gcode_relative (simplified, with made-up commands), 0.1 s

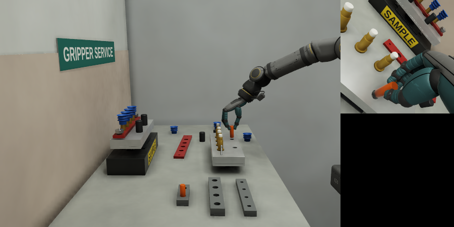R 505 -215 109, 0 0 -100, 100 0 0, 7, tips 12 29 105, 20 49 106, 5 47 106. Base. Camera 626 1023 413, 9 -98 -20, -100 -9 -3

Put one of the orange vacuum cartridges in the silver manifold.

G91 G1 X-0.1 Y0.1 Z-2.4 A0.0 B0.0 C0.0 S0.0
